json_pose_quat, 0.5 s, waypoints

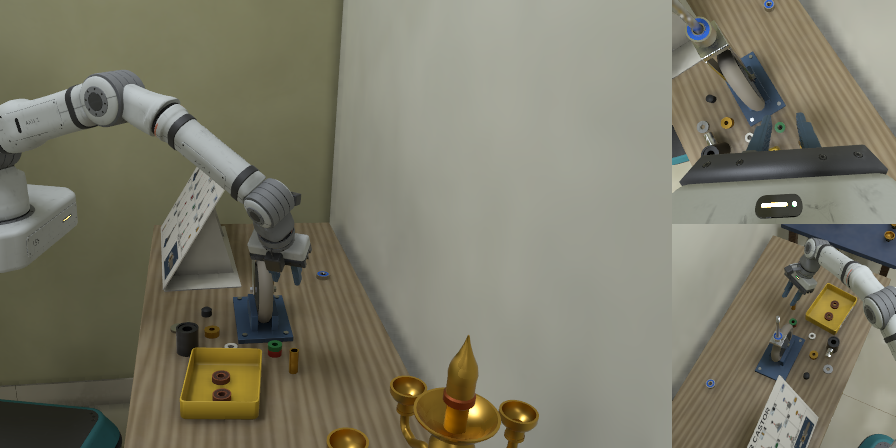R 749 -156 180, 10 49 -87, 98 -19 1, 35. Camera 893 -1371 767, -4 93 -36, 100 7 6
{"arm": {"position": [0.749, -0.156, 0.180], "rotation": [0.162, -0.745, -0.614, -0.203], "gripper": 0.035}}

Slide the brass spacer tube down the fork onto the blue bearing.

{"arm": {"position": [0.779, -0.220, 0.083], "rotation": [0.113, -0.865, -0.429, -0.235]}}
